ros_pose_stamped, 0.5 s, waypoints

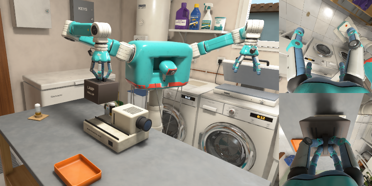R 296 -486 285, -1 0 -100, 41 91 0, 16, tips 0 -14 121, 15 0 122, 0 15 122, -16 0 122. L 521 217 337, 0 0 -100, 0 -100 0, 126, tips 0 73 123, 73 0 123, 0 -73 123, -73 0 123. Base. Camera 1220 -738 499, -86 43 -29, 43 90 5
right_pose: {position: {x: 0.2961, y: -0.4865, z: 0.2853}, orientation: {x: -0.212, y: -0.977, z: 0.001, w: 0.004}}
right_gripper: {position: 0.0161}
right_thumb: {thumb_x: 0.0000, thumb_y: -0.0144, thumb_z: 0.1210}
right_index: {index_x: 0.0150, index_y: 0.0000, index_z: 0.1217}
right_middle: {middle_x: 0.0000, middle_y: 0.0151, middle_z: 0.1219}
right_ring: {ring_x: -0.0155, ring_y: 0.0000, ring_z: 0.1219}
left_pose: {position: {x: 0.5208, y: 0.2166, z: 0.3372}, orientation: {x: 1.000, y: 0.000, z: -0.001, w: 0.000}}
left_gripper: {position: 0.1261}
left_thumb: {thumb_x: 0.0000, thumb_y: 0.0727, thumb_z: 0.1231}
left_index: {index_x: 0.0728, index_y: 0.0000, index_z: 0.1231}
left_middle: {middle_x: 0.0000, middle_y: -0.0728, middle_z: 0.1231}
left_ring: {ring_x: -0.0728, ring_y: 0.0000, ring_z: 0.1231}
base: {forward: 0.0000, left: 0.0000, turn_left: 0.000}

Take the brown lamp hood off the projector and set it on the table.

right_pose: {position: {x: 0.3364, y: -0.6311, z: 0.2138}, orientation: {x: -0.212, y: -0.977, z: 0.003, w: 0.003}}
right_gripper: {position: 0.0011}
right_thumb: {thumb_x: 0.0000, thumb_y: 0.0130, thumb_z: 0.0994}
right_index: {index_x: -0.0230, index_y: 0.0000, index_z: 0.0858}
right_middle: {middle_x: 0.0000, middle_y: -0.0229, middle_z: 0.0849}
right_ring: {ring_x: 0.0234, ring_y: 0.0000, ring_z: 0.0850}
left_pose: {position: {x: 0.5209, y: 0.2165, z: 0.3371}, orientation: {x: 1.000, y: 0.000, z: 0.000, w: 0.000}}
base: {forward: 0.0002, left: 0.0000, turn_left: 0.000}
